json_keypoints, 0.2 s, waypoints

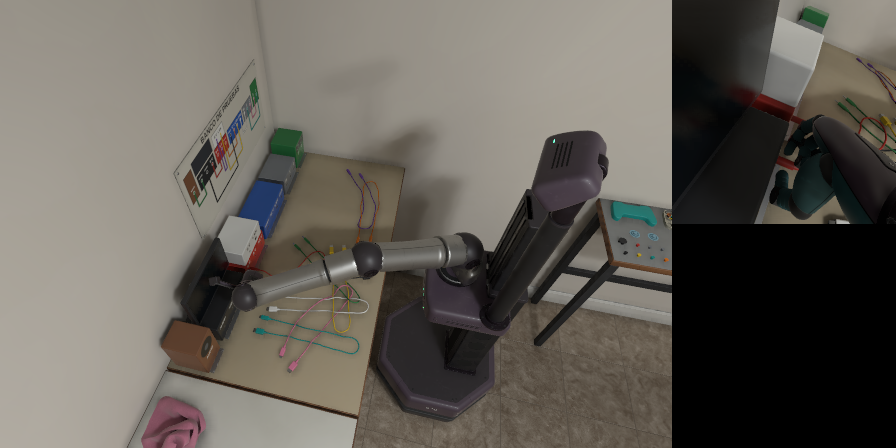R 738 214 31, 33 0 -94, -2 -100 0, 10, tips 17 29 106, 18 65 108, 7 43 70, -10 41 62, -22 39 56. Base. Camera 287 805 1220, 14 -61 -78, -97 -23 0
{"arm": {"points": [698.3, 215.0, 144.2, 738.7, 229.4, 31.2, 738.2, 199.4, 31.1], "thumb": [16.5, 29.0, 106.2], "index": [17.7, 65.3, 107.9], "middle": [6.7, 42.6, 70.4], "ring": [-10.2, 41.5, 61.5], "little": [-21.7, 39.4, 55.9]}, "base": [0.0, 0.0, 0.000]}

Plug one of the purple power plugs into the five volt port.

{"arm": {"points": [686.8, 203.7, 157.0, 727.2, 217.6, 43.9, 726.5, 187.8, 43.9], "thumb": [17.1, 29.2, 106.4], "index": [17.9, 64.9, 108.2], "middle": [5.8, 43.5, 73.3], "ring": [-10.2, 41.3, 63.4], "little": [-21.8, 39.7, 58.1]}}
